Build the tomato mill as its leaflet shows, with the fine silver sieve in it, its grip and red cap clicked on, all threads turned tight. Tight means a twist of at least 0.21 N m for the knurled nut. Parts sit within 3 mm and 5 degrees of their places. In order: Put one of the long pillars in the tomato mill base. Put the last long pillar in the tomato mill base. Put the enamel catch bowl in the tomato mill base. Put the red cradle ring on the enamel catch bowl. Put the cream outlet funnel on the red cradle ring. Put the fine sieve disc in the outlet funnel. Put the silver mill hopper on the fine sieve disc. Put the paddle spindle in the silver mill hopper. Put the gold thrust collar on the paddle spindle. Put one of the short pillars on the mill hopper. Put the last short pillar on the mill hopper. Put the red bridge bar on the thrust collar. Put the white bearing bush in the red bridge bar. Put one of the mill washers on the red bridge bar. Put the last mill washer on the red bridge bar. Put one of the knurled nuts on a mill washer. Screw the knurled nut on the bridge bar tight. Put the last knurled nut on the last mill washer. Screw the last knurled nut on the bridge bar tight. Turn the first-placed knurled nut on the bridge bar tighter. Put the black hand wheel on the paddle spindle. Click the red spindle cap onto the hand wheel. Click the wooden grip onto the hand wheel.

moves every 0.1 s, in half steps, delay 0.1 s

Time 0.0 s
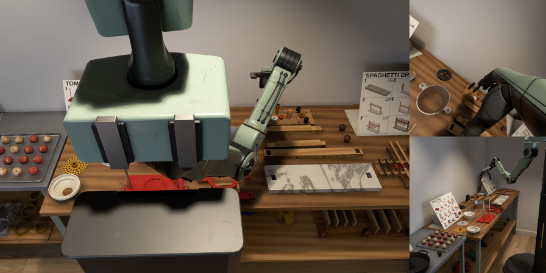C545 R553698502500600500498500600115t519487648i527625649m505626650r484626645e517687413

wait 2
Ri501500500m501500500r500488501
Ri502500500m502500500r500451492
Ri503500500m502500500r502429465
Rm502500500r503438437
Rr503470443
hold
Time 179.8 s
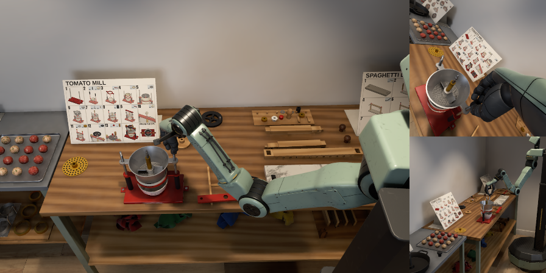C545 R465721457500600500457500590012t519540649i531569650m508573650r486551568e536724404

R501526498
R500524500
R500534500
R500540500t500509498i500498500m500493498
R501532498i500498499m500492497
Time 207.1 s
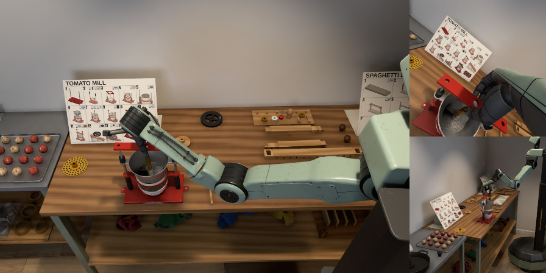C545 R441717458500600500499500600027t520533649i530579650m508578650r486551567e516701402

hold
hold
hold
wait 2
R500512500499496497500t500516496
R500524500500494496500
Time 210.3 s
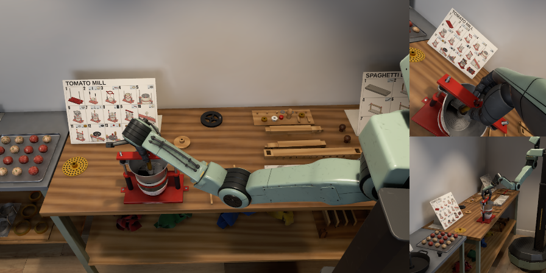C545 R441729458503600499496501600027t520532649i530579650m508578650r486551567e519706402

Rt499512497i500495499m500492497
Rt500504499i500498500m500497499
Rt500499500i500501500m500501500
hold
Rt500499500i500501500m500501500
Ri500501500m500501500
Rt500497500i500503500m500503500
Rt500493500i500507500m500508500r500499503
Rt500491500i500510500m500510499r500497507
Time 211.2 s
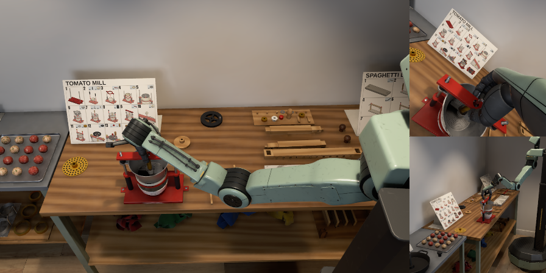C545 R441729458503600499496501600034t520529649i530582650m508582651r486551568e519705402

Rr500497508
Rt500497500i500504500r500498508
Rr500500505
R500498500r500500504
R500484500
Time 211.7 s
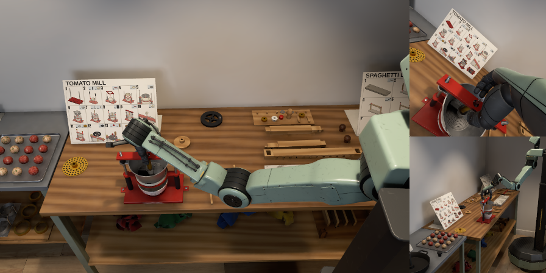C545 R441729458503600499496501600050t520522649i530591650m508591650r486548579e519705402

R500470500
R500466500
R500470500
R500482500
hold
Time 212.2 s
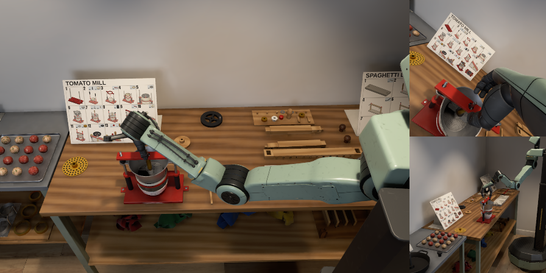C545 R440721458503600499496501600050t520522649i530591650m508591650r486548580e517702402

hold
R523498518t500502500i500499500m500499500
R550496537t500503500
R570496552499498502500t500508499i500497500m500497500r500500498
R582496559t500501500i500498500m500499500r500501500
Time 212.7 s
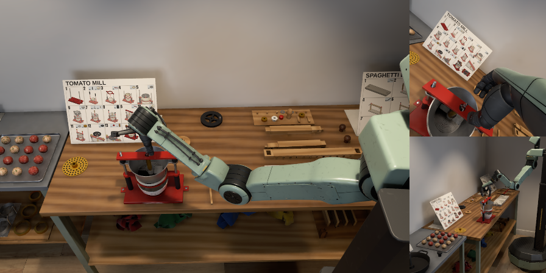C545 R450721465502600500495501600046t520525649i530590650m508590650r486548579e522708406

R589498564m500499500r500500501
R587498563r500500501
R585504562t500498500
R585512562501498498500
R583520562
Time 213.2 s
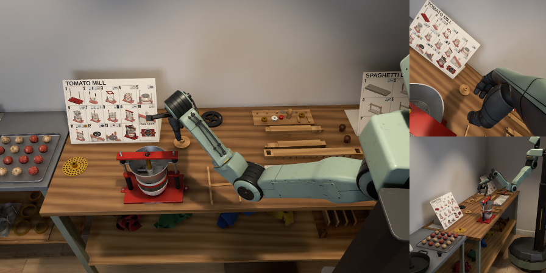C545 R474721483502600500494501600046t519524649i530588650m508589650r486548580e535717416

R581528561500500500500
R580536558
R578542557
R578546557500498500500
R580546558
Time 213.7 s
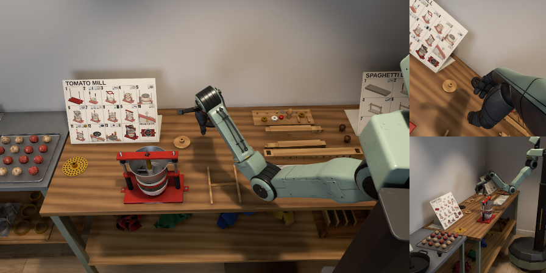C545 R497732499502600499493501600046t519523649i530588650m508589650r486548580e551726421

R580546558
R578546557502500501500
R578546557
R578546557
R578546557
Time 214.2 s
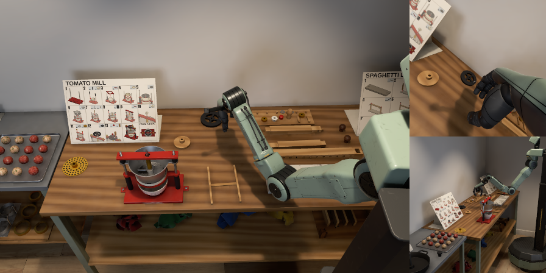C545 R519745515501600499493501600046t519523649i530588650m508589650r486548580e566732425

R579546556502498501500
R581546556
R580544558
R580540558
R580538558
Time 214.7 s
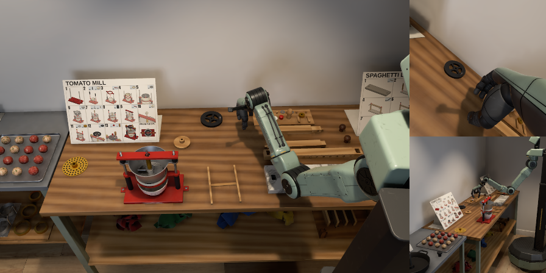C545 R541757531501600499492501600046t519523649i530588650m508589650r486548580e578734429

R581532561502498501500
R583528562
R585522562
R585520562502500501500
R584520564
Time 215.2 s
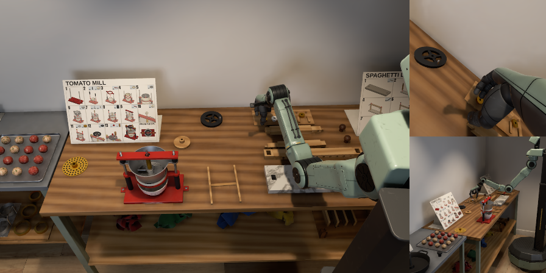C545 R565765548500600499490501600046t519523649i530588650m508589650r486548580e588730437

R581520561502498501500
R565514548
R543508532
R521502517
R507500505
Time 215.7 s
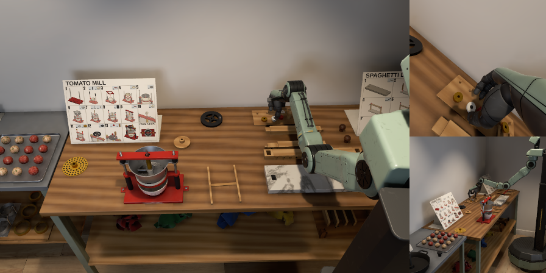C545 R580769559500600500490500599046t519523649i530588650m508589650r486548580e594724445

R500500500
hold
hold
hold
R500516500
R500530500
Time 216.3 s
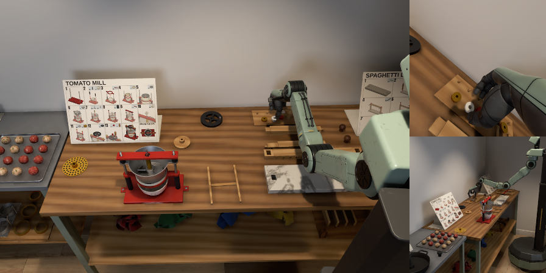C545 R580771560500600500490500599046t519523649i530588650m508589650r486548580e595723445

R500534500
R500530500
R501524498
R500514500
R500506500
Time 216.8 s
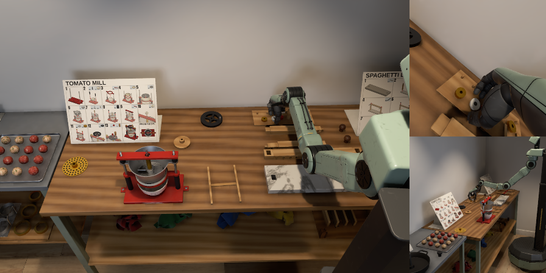C545 R581778560500600500490500599046t519523649i530588650m508589650r486548580e595724444

R500502500
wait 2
Rt500502500i500499500m500499500
Rt500505500i500496500m500495500
Rt500505500
Rt500505500i500496500m500495500
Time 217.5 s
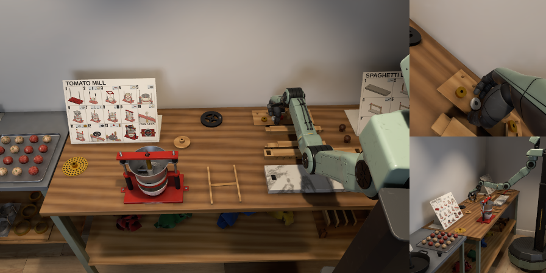C545 R580778560500600500490500599041t520526649i530586650m508586650r486548580e595724444

Rt500504500i500496500m500495500
Rt500504500i500496500
Rt500504500i501496500m500495500
Rt500504500i500496500m500495500
Rt500504500i500496500
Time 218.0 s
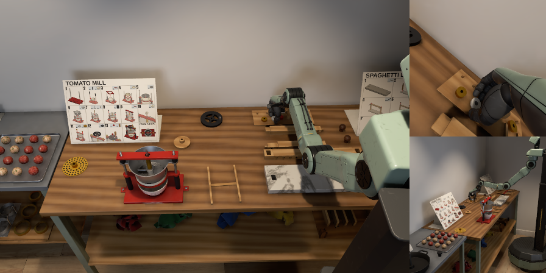C545 R580778560500600500490500599028t520532649i531580650m508579650r486548580e595724444

Rt500504500i500496500m500495500
Rt499500500i500496500m500500501
Rt500502500i500499500m500499500
Rt500506498i500499499m500498498r500500499
Rt501511497i499498499m500496498r500500496
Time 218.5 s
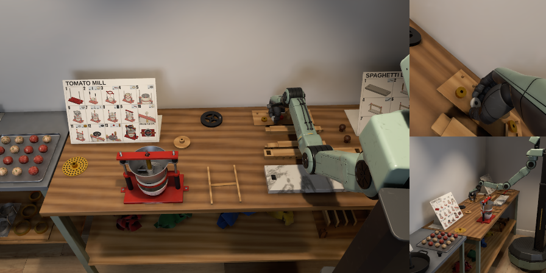C545 R580778560500600500490500599024t519534649i531577650m508576650r486548580e595724444

R500496500t501508498m500497499
R493482495i499496499m500496499r500500496
R482464486r500500497
R457460468r500500497
R432462449t500508498r500501497
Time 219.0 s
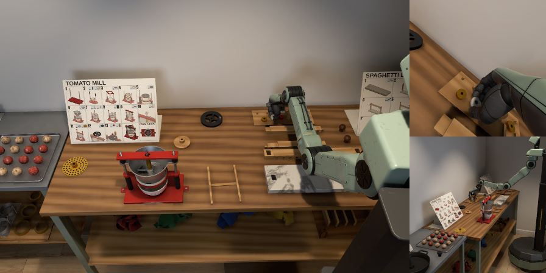C545 R578773557500600501490499599022t520536648i530577650m508576650r487548574e593727441

R421466440t500509498i500495499m499495498r500501497
R419464439r500501497
R419464439r500501497
R421464440t501509498r500501497
R421464440r500501498
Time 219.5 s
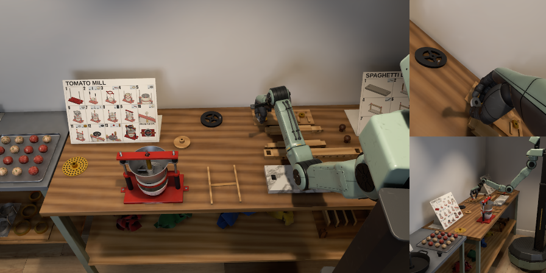C545 R556763541500600501490499599021t520536648i531577650m508575649r486550569e584733431

R419464439
R417464438r500501499
R419464439
R420464442
R418464441
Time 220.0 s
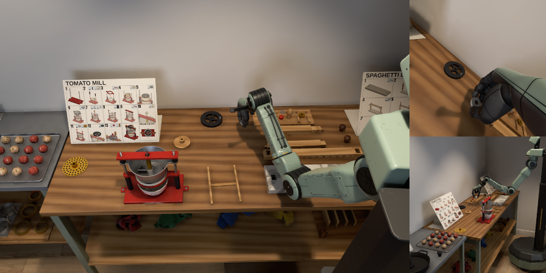C545 R533753525500600501490499599021t520536648i531577650m508575649r486551567e574735425

R418462441
R419462439
R421464440
R421464440
R420464442
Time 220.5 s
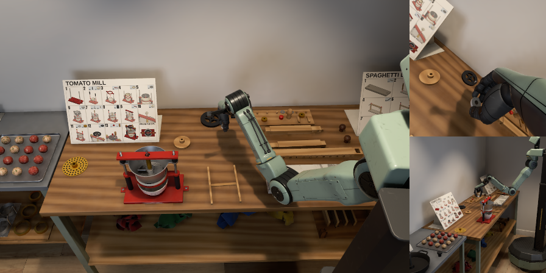C545 R511742508500600501490499599021t520536648i531577650m508575649r486551567e561732421

R420464442
R421464440
R421462440
R421462440
R421464440
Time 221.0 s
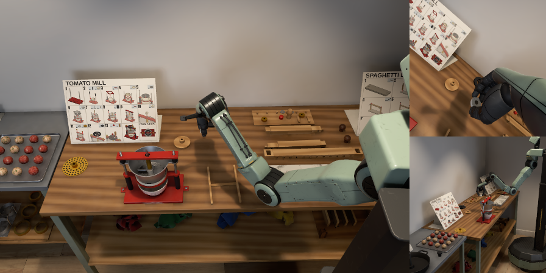C545 R488732492500600501490499599021t520536648i531577650m508575649r486551567e546726417

R423464441
R423462441
R421462440
R421464440
R421464440
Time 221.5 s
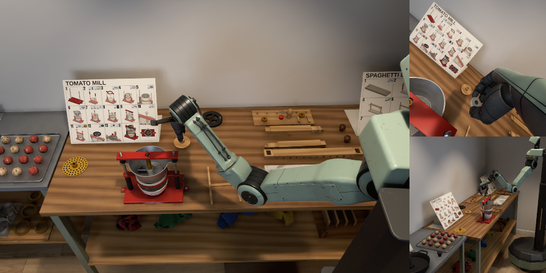C545 R466722475500600500490500599021t520536648i531577650m508575649r486551567e531716410

R422464443499500502500
R422462443
R427466445
R447482459
R470498477
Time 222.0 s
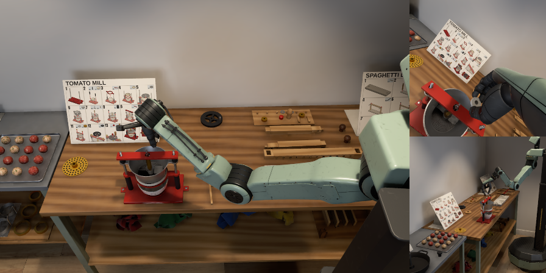C545 R445712459500600500490500599021t520536648i531577650m508575649r486551567e518703404

R487504490
hold
Rt500509498i499495499m501496499
hold
hold
